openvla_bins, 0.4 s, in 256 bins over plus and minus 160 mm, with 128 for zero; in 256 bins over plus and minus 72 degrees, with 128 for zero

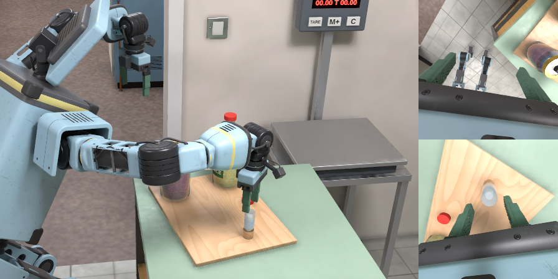R 117 180 1771, -5 89 46, -44 39 -81, 54. L -244 -174 2039, -4 89 46, 67 37 -64, 110. Base. Camera 1103, 4 -89 -46

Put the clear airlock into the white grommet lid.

128 134 130 128 128 128 126 128 128 128 128 128 128 255 128 128 128
